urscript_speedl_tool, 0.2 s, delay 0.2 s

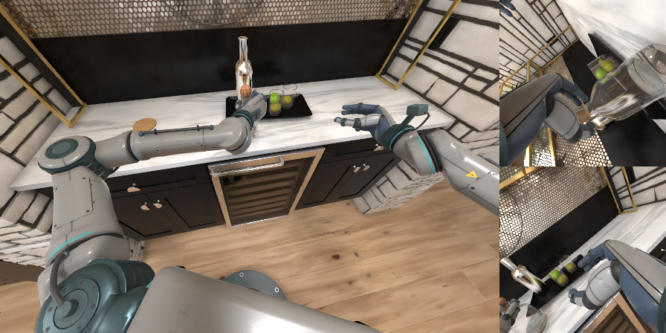R 275 292 421, -75 32 58, 61 0 79, 45, tips 15 17 122, 24 77 123, 6 78 123, -8 32 78, -18 33 71. L -8 318 534, -34 9 94, -94 0 -34, 42, tips 14 -18 122, 24 -75 123, 6 -75 123, -8 -29 66, -17 -31 58. Camera 477, 0 79 62, 100 0 0

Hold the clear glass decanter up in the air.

speedl(in_tool([0.000, 0.000, 0.000, 0.00, 0.00, 0.00]), a=5) # right
rq_move(133) # right
set_thumb([0.000, 0.000, 0.000]) # right
set_index([0.000, 0.000, 0.000]) # right
set_middle([0.000, 0.000, 0.000]) # right
set_ring([0.000, 0.000, 0.000]) # right
set_little([0.000, 0.000, 0.000]) # right
speedl(in_tool([-0.066, -0.001, -0.139, -0.01, 0.14, -0.05]), a=5) # left
rq_move(61) # left
set_thumb([0.000, 0.000, 0.000]) # left
set_index([0.000, 0.000, 0.000]) # left
set_middle([0.000, 0.000, 0.000]) # left
set_ring([0.000, -0.004, 0.013]) # left
set_little([0.000, -0.002, 0.013]) # left
